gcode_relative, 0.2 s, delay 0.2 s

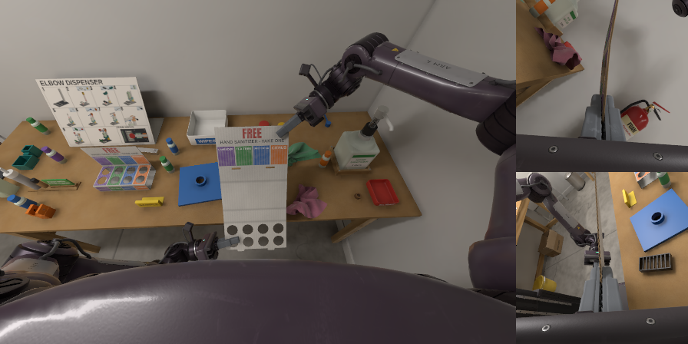R 505 -65 333, -39 76 -52, 82 3 -57, 1. L 273 76 58, 21 -96 15, -66 -3 75, 2. Base. Head 0 57. Camera 125 0 721, 54 0 -84, 0 -100 0

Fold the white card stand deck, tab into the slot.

T1 G91 G1 X1.6 Y0.3 Z-2.3 A0.0 B-0.6 C0.4 S0.0
T2 G91 G1 X-7.1 Y0.1 Z16.0 A-0.3 B12.1 C0.0 S0.2
